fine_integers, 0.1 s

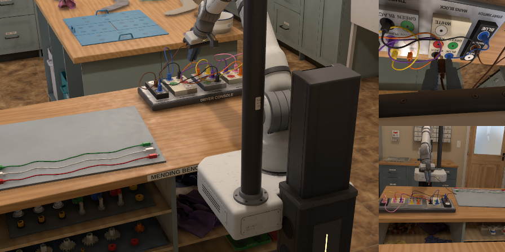R 777 -14 183, 45 14 -88, -28 96 1, 11. Base. Camera -1238 728 937, 85 -30 -44, -35 -94 -2
77679,-1438,18308,-3684,26312,1097,1120,0,0,0

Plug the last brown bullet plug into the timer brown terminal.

78820,-5374,16967,-4361,25463,1407,19,-2,-1,0
